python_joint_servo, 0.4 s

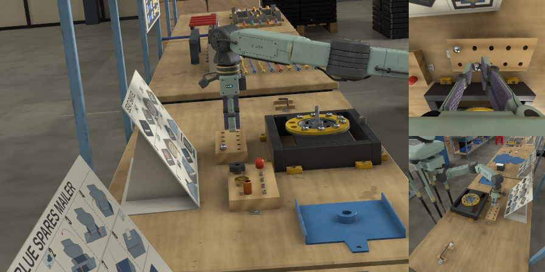R joints -27 103 89 69 78 95 -41, 841 -86 95, 0 0 -100, -2 -100 0, 18. Torso joints 618. Base. Camera 856 1699 614, 4 -96 -29, -100 -1 -9
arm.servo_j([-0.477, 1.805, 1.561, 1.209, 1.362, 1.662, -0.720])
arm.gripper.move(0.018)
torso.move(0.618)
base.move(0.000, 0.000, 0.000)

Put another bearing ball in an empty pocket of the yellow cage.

arm.servo_j([-0.665, 1.857, 1.430, 1.664, 1.273, 1.680, -0.915])
arm.gripper.move(0.000)
